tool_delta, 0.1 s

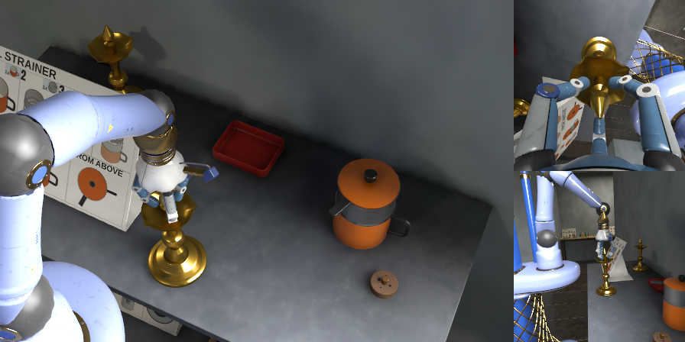R -173 1082 750, 0 100 0, -67 -1 -74, 34, tips 0 -25 146, 21 12 146, -22 12 147. Base. Camera 1296, 0 79 61, 100 1 0

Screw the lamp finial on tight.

R500501500500500503492t500504500i496498500m503499500 B500500500
